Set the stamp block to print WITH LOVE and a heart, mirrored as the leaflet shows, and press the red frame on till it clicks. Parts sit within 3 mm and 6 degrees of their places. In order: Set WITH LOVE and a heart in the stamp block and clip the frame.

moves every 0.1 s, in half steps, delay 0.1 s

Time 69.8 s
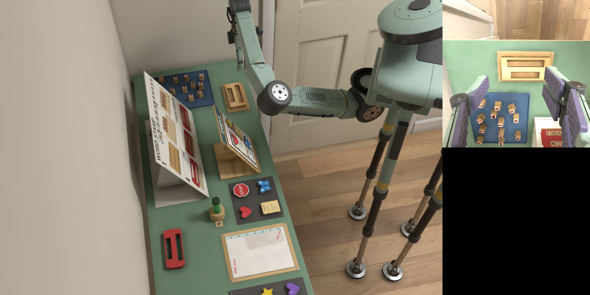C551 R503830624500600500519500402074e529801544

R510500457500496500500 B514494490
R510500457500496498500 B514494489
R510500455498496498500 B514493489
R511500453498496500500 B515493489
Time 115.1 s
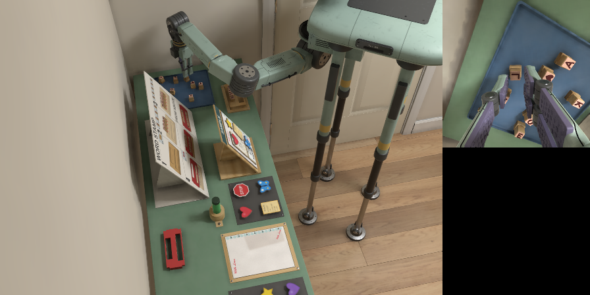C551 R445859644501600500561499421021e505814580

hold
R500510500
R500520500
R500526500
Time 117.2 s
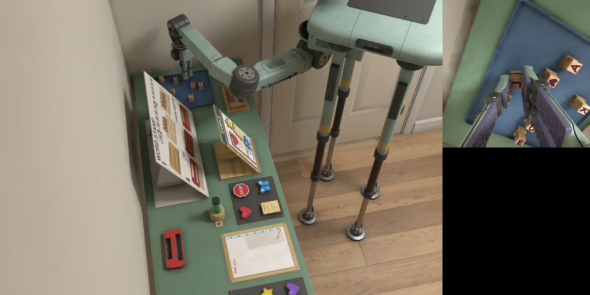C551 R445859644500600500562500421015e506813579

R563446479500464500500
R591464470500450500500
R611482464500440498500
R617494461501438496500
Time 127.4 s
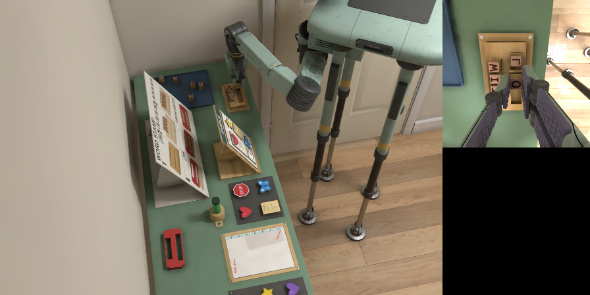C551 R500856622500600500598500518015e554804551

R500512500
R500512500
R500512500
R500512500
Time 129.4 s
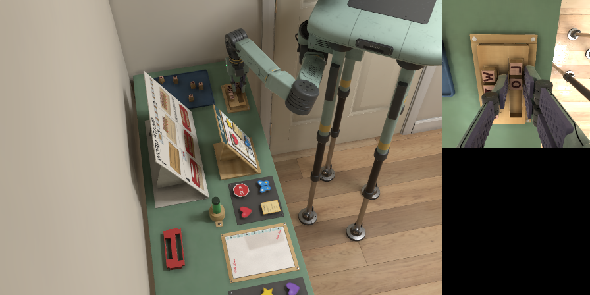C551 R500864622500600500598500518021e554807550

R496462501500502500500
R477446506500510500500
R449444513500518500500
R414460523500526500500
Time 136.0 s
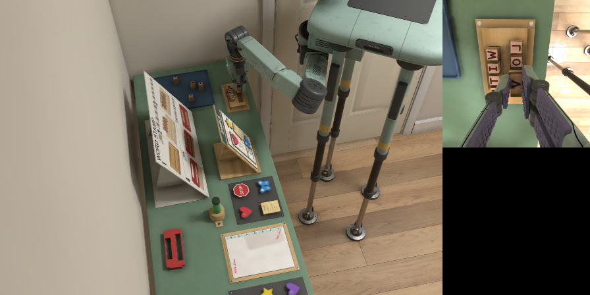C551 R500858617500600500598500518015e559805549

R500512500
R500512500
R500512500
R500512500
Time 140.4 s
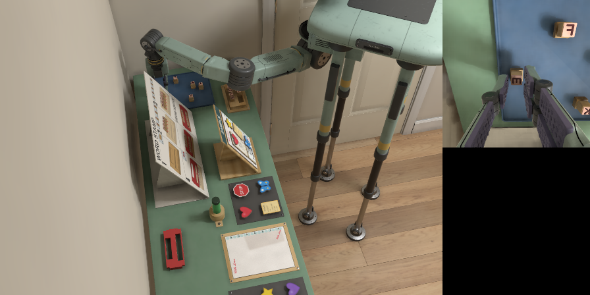C551 R421864623500600500599500516021e502812585

R500514500
R500506500
hold
hold
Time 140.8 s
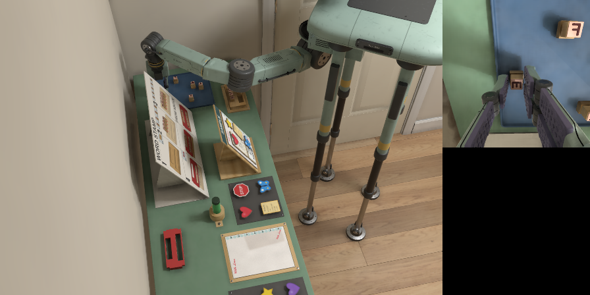C551 R421866623500600500599500516021e502813585

hold
R500500500500500500488
hold
hold
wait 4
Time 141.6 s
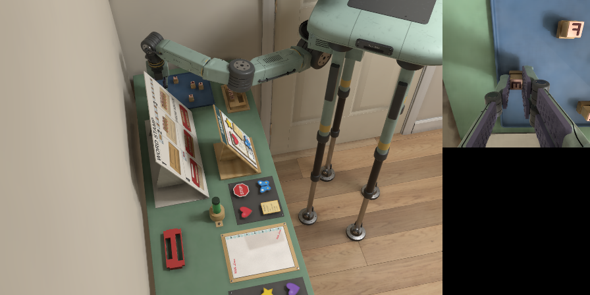C551 R421866623500600500599500516015e502813585

hold
R500488500
R500468500
R506448499
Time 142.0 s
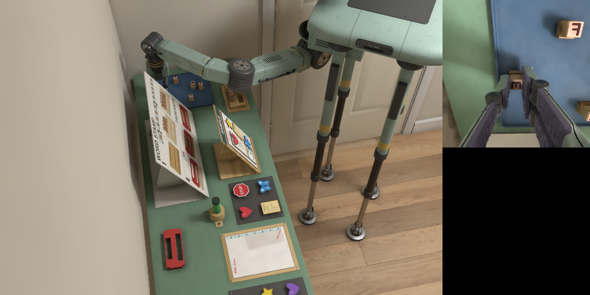C551 R421864623500600500599500516015e502811585

R519432497
R546436492
R584448487
R615470483
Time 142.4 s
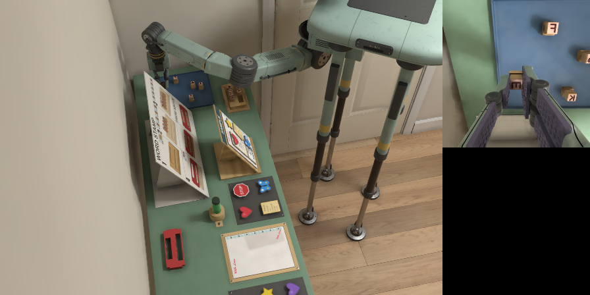C551 R427852623499600500599501516015e509804579

R630486480
R638496479501498496500
R644500480
R640502481
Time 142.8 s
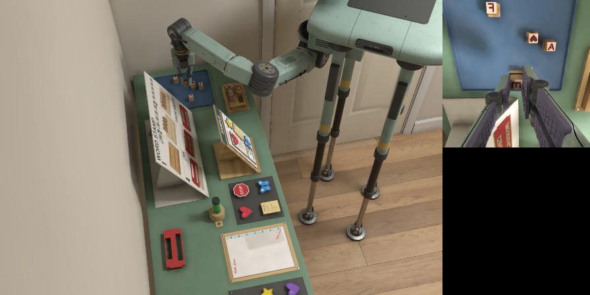C551 R455849619498600500599502517015e529801563

R638502479
R636504481
R630506482
R611514484501498496500
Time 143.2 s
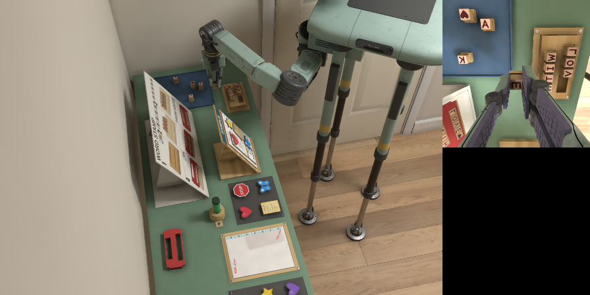C551 R483849615499600500599501517015e551802552

R590522486
R565528492
R538528495e534512490
R514522499
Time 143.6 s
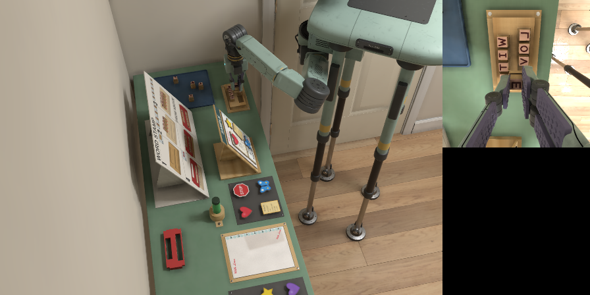C551 R500853612500600500598500518015e564805549

hold
hold
R500500500
hold
R500502500
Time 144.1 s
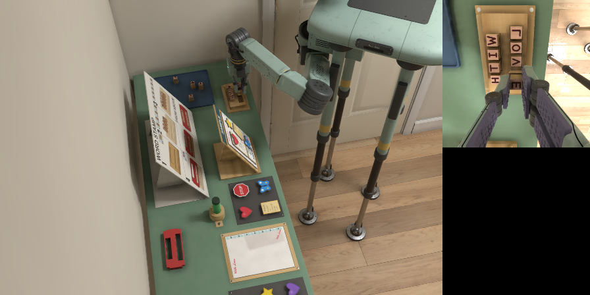C551 R501856612500600500598500518015e564806549

R500508500
R500512500
R500512500
R500512500
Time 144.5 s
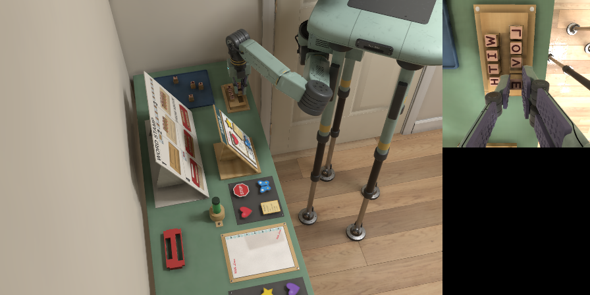C551 R501858612500600500598500518015e564807548

R502512500
R500512500
R500510500
R500510500
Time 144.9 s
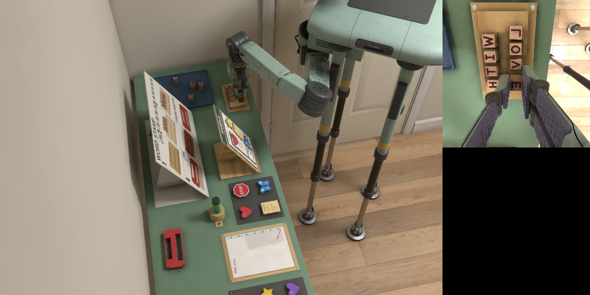C551 R501860612501600500598499518015e564808548

R500512500
R500512500
R500512502
R500510502
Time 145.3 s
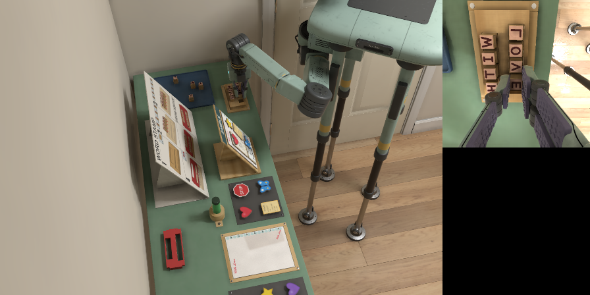C551 R501863613501600500598499518015e564809548

R500510502
R500508500
hold
hold
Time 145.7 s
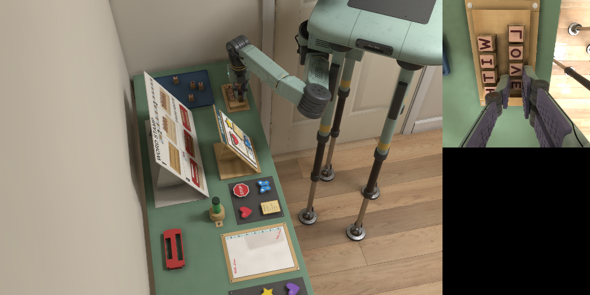C551 R501864613500600500598500518015e564810548

R500500500500500500510
R500500500500500500506
hold
hold
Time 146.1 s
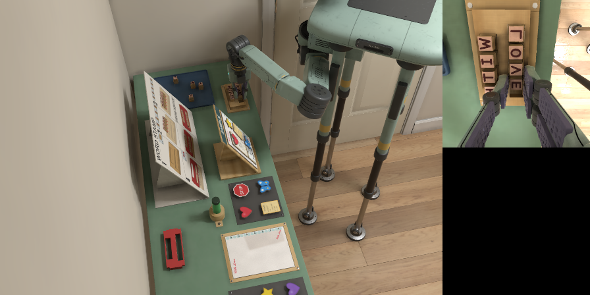C551 R501864613500600500598500518021e564810548

R500498500
R500480500
R496462501500496500500
R478448510500482500500
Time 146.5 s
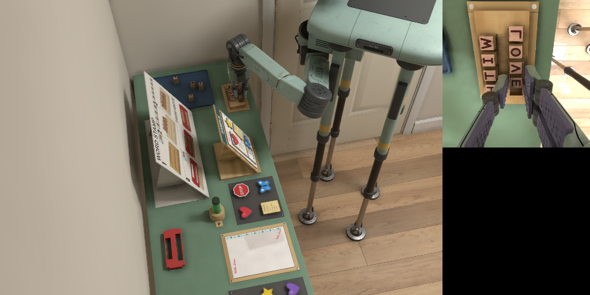C551 R501860613500600500598500519021e564808548

R458446519500464500500
R436458529500442500500
R420476534500426500500e421468532
R414490537500422500500e414484533
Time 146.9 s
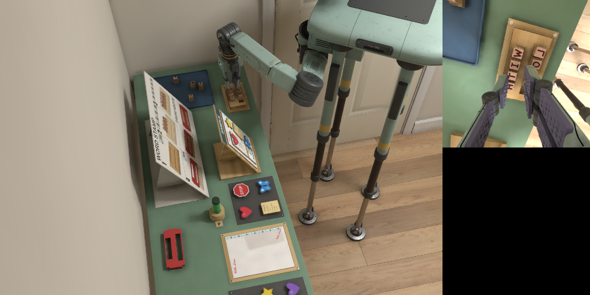C551 R489851618501600500584499554021e552798554

R411498538500420502500e411502532
R414500537500420502500e418498537
R413502539500420502500e419504540
R411506538500418502500e421508544
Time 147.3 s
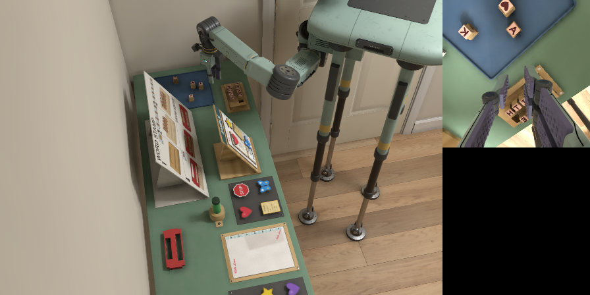C551 R470851626501600500540500592021e533798562

R414514537500420502500e428504546
R425524533500426502500
R440532525500438502500
R463534515500462502500
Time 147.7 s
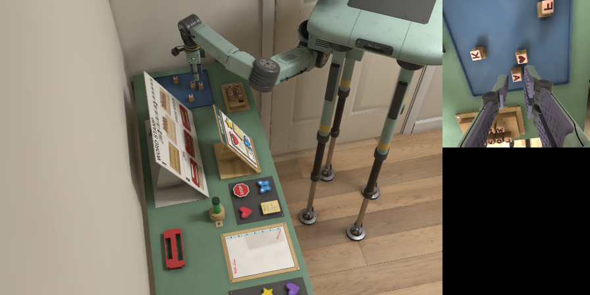C551 R455855633501600500489500599021e520798571

R480532507500482502500
R493520503
hold
hold
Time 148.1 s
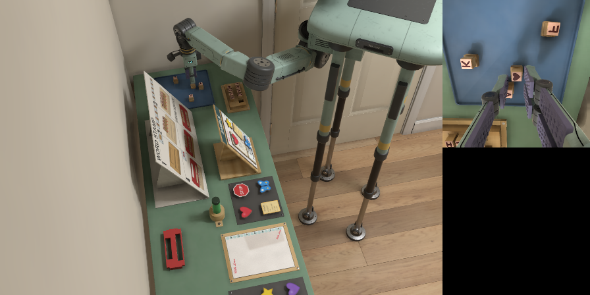C551 R452859634500600500481500598021e518799572

hold
R500510500
R500520500
R500528500
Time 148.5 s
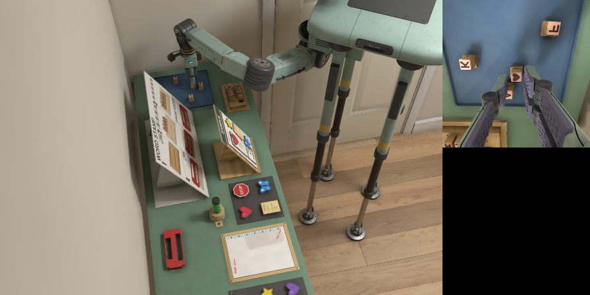C551 R452861634500600500481500598021e518800572

R500526500
R500520500
R500514500
hold
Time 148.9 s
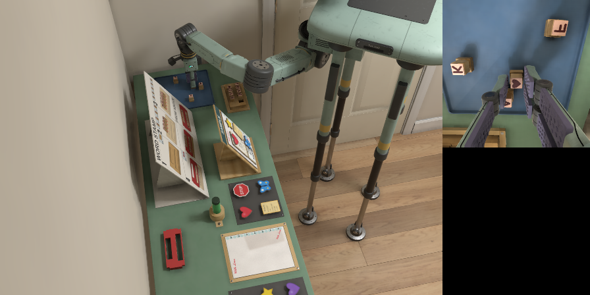C551 R452866634500600500481500598021e517802571

hold
hold
R500500500500500500488
hold
hold
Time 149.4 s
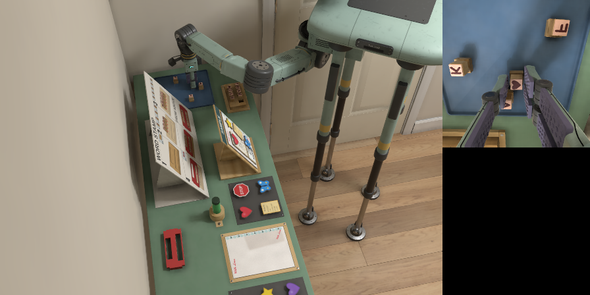C551 R452866634500600500481500598017e517802571

hold
hold
hold
R500490500
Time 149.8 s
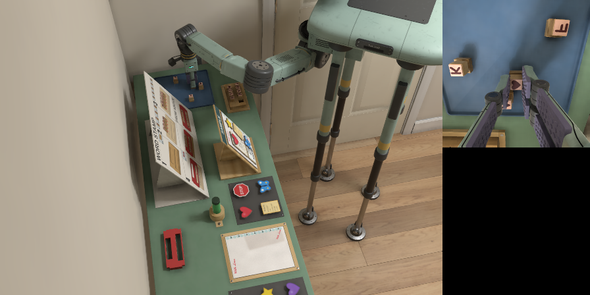C551 R452866634500600500481500598015e517802571

R500474500
R504454499500502500500
R509438496500508500500e513482498
R525436486500524500500e521496484
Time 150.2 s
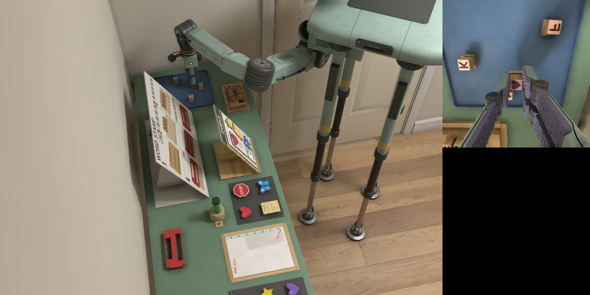C551 R453857633500600500483500599015e519799571

R550448473500544500500
R570466462500562500500
R579482458500570498500
R581494456500574498500
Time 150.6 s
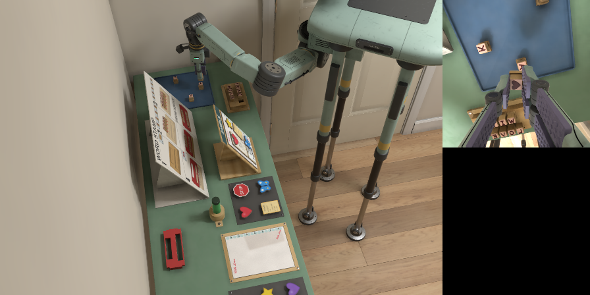C551 R466849627499600501523500597015e530800563

R584498455498576498500
R586500455498578498500
R584502455498576498500e575526459
R581506456500576498500e589502468
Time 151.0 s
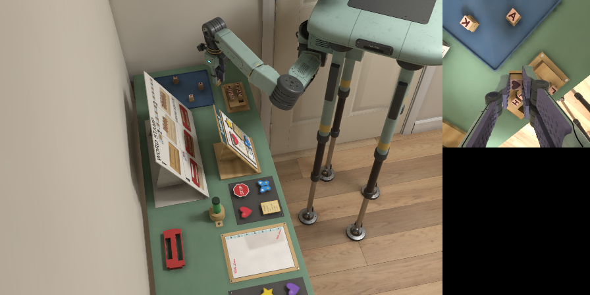C551 R483849617499600500570501571015e545807553

R583510457500578498500e593506471
R574514461498570498500e586506477
R563522467498560498500e576508484
R545526476500544498500e560500493
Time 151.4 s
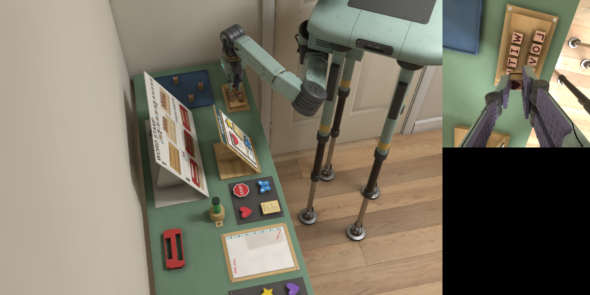C551 R499852609499600500596501528015e563808548

R525526488500524498500e537496497
R511520494e520492500
R504512499
hold
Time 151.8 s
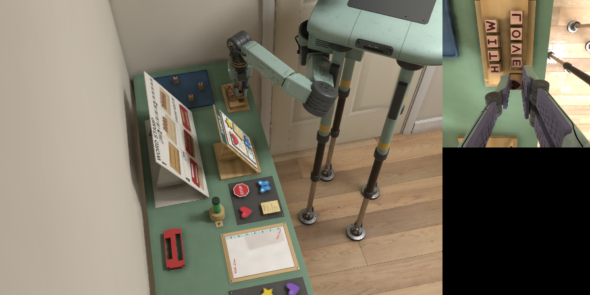C551 R502856608500600500598500518015e569807548

R500500500
hold
R500502500
R500506500
R500510500
R500512500
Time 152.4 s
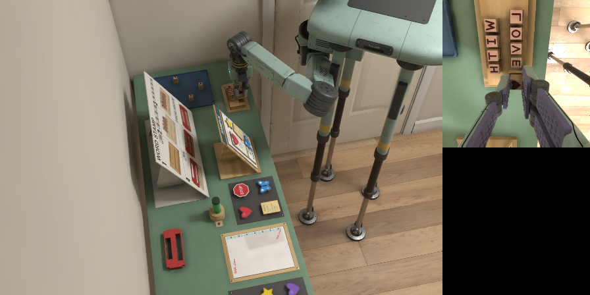C551 R502857608500600500598500518015e569808548

R502512500
R502512500
R500512498
R498512498
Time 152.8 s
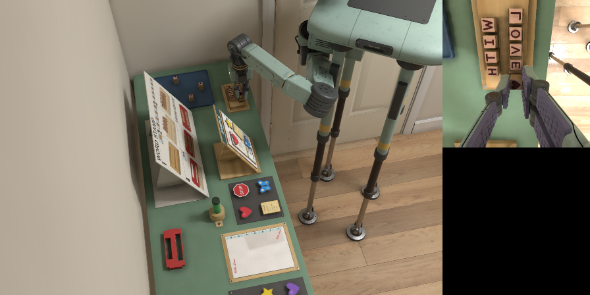C551 R502859608500600500598500518015e569809547

R500512500
R500512502
R500512500
R500510500
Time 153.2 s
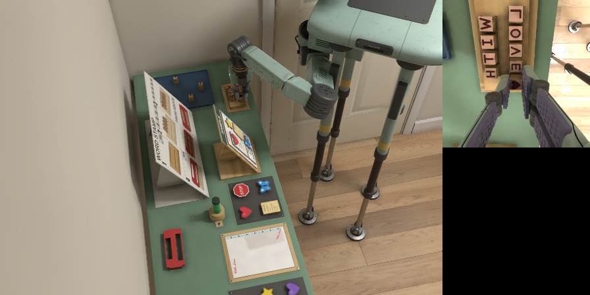C551 R502862608500600500598500518015e569810547

R500510500
R500510500
R500508500
hold
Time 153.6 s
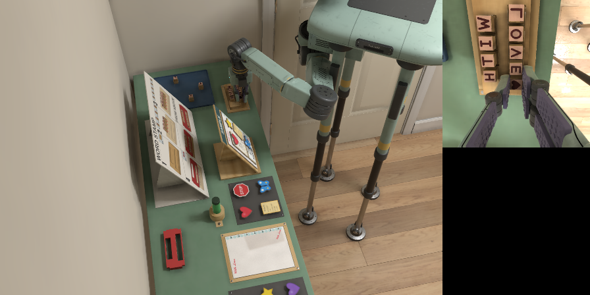C551 R502864608500600500598500518015e569811547

hold
R500500500500500500510
R500500500500500500506
hold
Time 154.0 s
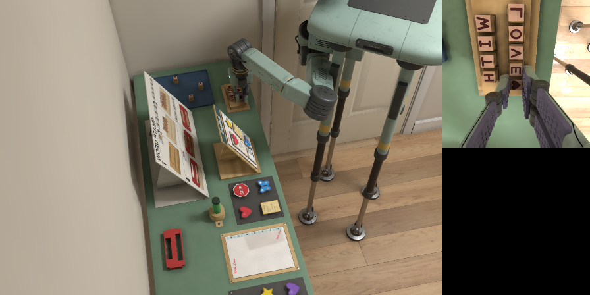C551 R502864608500600500598500518020e569811547

hold
R500498500
R500484500
R500464500
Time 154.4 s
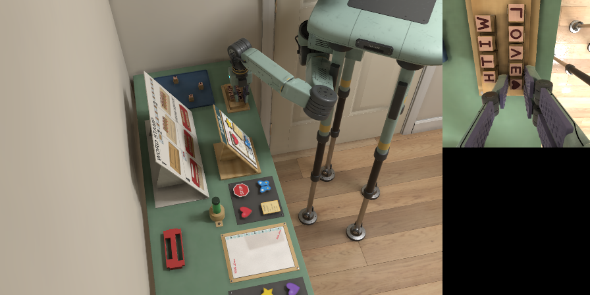C551 R502863608500600500598500518021e569810547

R500436500
R500414500
R500404500
R500404500
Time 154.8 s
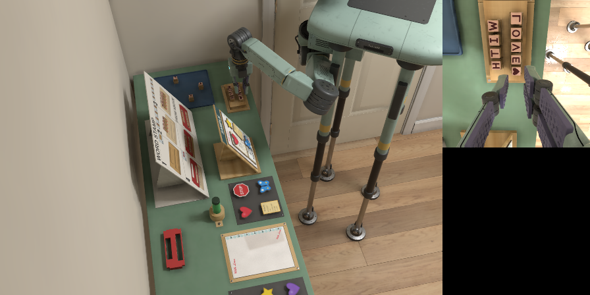C551 R502846608500600500598500518021e569803549

R500420500500500498500
R500436500e497466514
R500452500
R500468500
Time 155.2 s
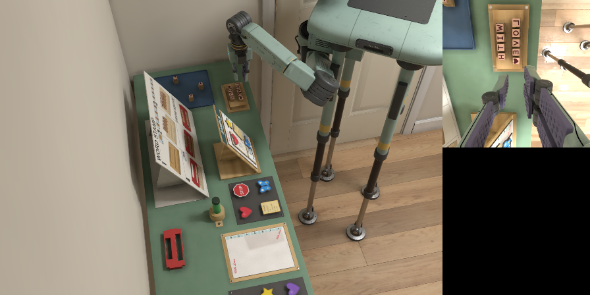C551 R503832608500600500598500518021e569796551

R500484500
R500494500
hold
hold
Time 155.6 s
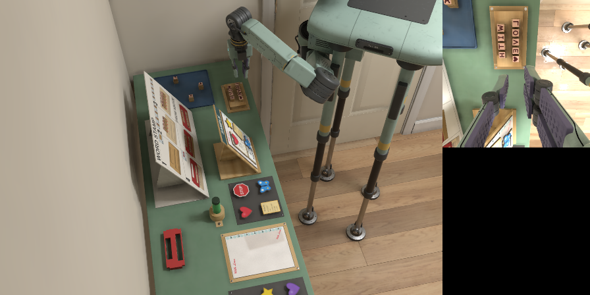C551 R502830608500600500598500518021e568795552

hold
Re485520493
Re470540488
Re464548487
hold
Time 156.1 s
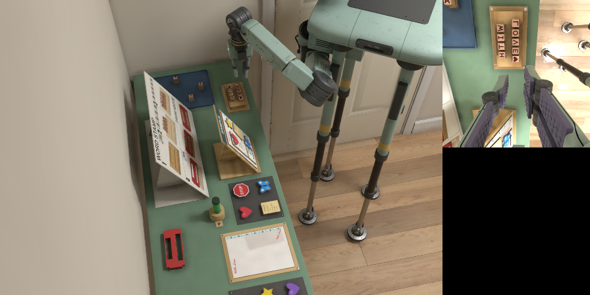C551 R502830608500600500598500518021e564802550

hold
hold
B499501500
B498503500
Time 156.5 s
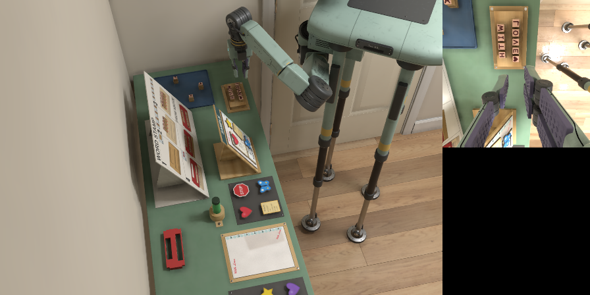C551 R502830607500600500598500518021e563803550

R500500500 B495507500
B492511500
B489515500
B487518500
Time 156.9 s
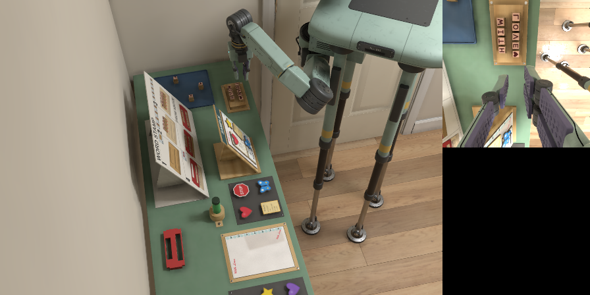C551 R503830602500600500598500518021e564803545

B485522500
B482525500
B479529500
B477532500
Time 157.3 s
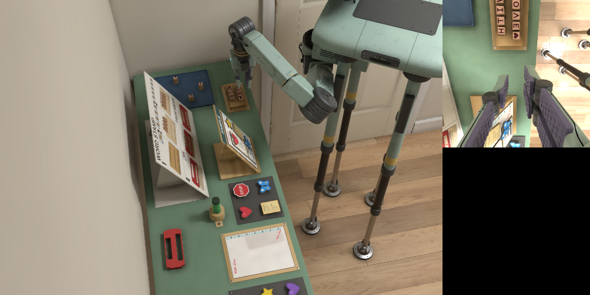C551 R505830590500600500598500518021e566803532

B476534500
B474536500
B472539500
B470542500
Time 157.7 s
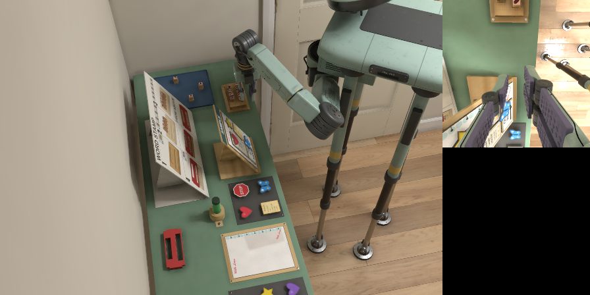C551 R509830572500600500598500518021e569803514

B470542501
B469543501
B468544500
B467546500
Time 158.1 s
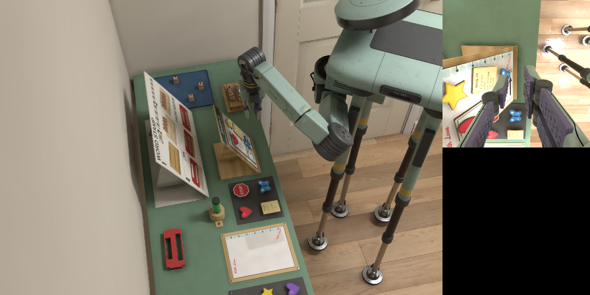C551 R513830549500600500598500518021e573803492

B467547500
B467546500
B467545500
B468545500
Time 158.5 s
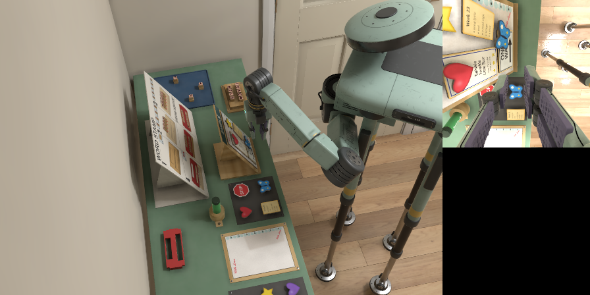C551 R517830526500600500598500518021e577803468

B469545500
B469543500
B469542500
B470541500
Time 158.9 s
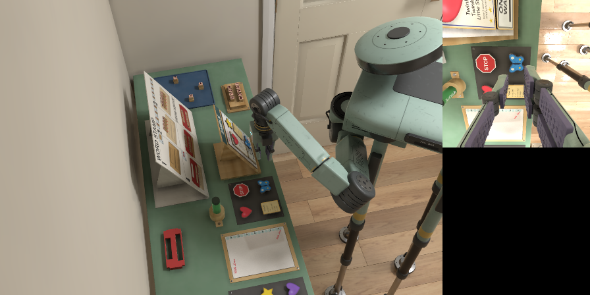C551 R521830503500600500598500518021e581803446

B473539500
B474536500
B475534500
B478531500
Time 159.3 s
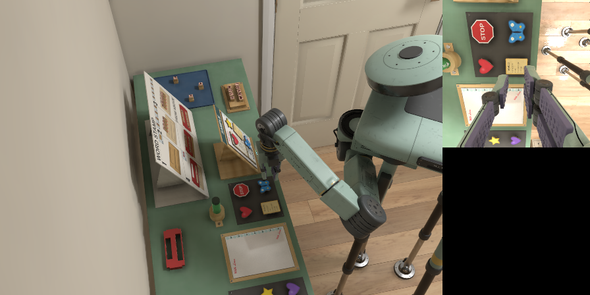C551 R524830484500600500598500518021e585803427

B480529500
B482525500
B484521501
B487518501
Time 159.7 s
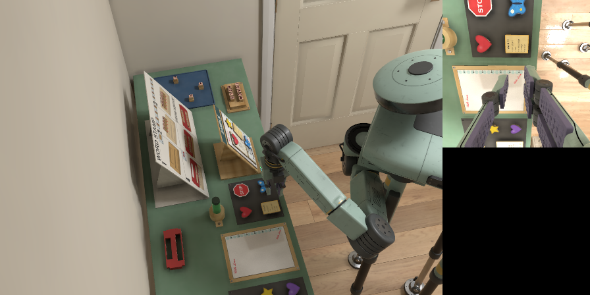C551 R527830471500600500598500518021e587803414

B490515500
B492511500
B495507500
hold
